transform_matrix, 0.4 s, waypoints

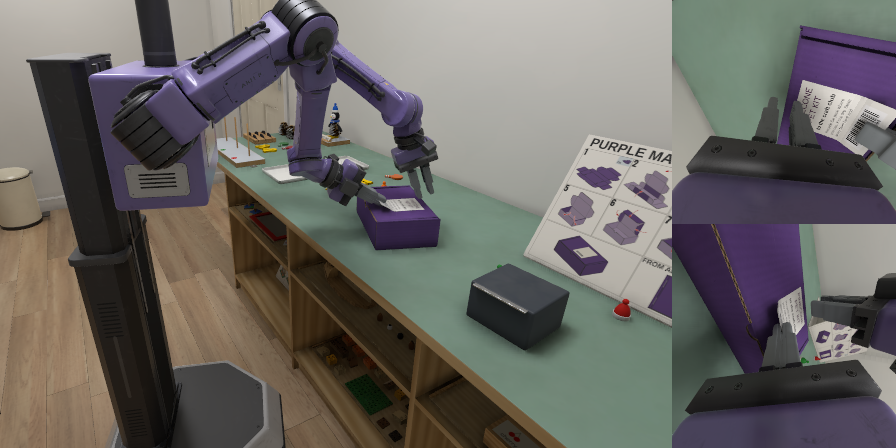R 516 -18 889, 87 -4 -50, 50 -2 87, 0. L 626 -23 910, 34 -2 -94, -94 4 -34, 20. Base. Camera 225 -967 1274, 17 89 -42, 98 -18 1
right matrix: 0.041 0.496 0.868 0.516 0.999 -0.020 -0.036 -0.018 -0.001 0.868 -0.496 0.889; gripper: 0.000
left matrix: -0.046 -0.939 0.342 0.626 -0.999 0.043 -0.016 -0.023 0.001 -0.343 -0.940 0.910; gripper: 0.020
base: 0.000 0.000 0.000

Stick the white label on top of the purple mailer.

right matrix: 0.040 0.496 0.868 0.518 0.999 -0.019 -0.035 -0.018 -0.001 0.868 -0.496 0.891; gripper: 0.005
left matrix: -0.045 -0.939 0.342 0.626 -0.999 0.041 -0.017 -0.023 0.002 -0.342 -0.940 0.888
